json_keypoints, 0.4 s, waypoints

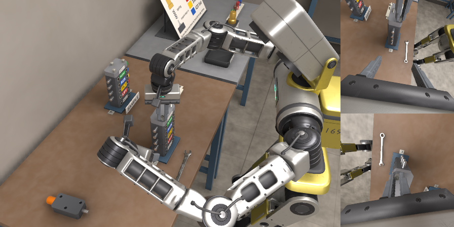R 467 67 1067, 0 0 -100, 97 23 0, 12. L 489 244 1081, -14 -65 -75, -98 22 0, 79. Base. Camera 289 853 1856, 14 -71 -69, -98 -19 0
{"right": {"points": [466.6, 66.8, 1187.3, 451.4, 63.2, 1067.3, 482.6, 70.4, 1067.4]}, "left": {"points": [506.2, 322.5, 1170.0, 440.7, 255.0, 1080.5, 537.3, 233.7, 1080.6]}, "base": [0.0, 0.0, 0.000]}

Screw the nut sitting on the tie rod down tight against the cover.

{"right": {"points": [465.8, 65.8, 1187.3, 458.6, 72.1, 1067.3, 474.0, 59.2, 1067.3]}, "left": {"points": [506.1, 322.2, 1170.0, 440.6, 254.7, 1080.6, 537.2, 233.3, 1080.7]}, "base": [0.1, 0.0, 0.000]}
